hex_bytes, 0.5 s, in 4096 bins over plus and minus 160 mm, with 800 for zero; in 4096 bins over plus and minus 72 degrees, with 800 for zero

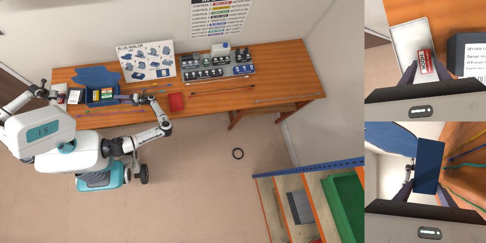R -488 1303 613, -100 1 5, 1 100 -1, 73. L -976 1383 662, -2 97 24, 100 0 7, 56. Base. Camera 2217, 0 95 32, 100 0 0

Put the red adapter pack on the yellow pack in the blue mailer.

80080080080080080080F7F67F3817800800800BC7800800800
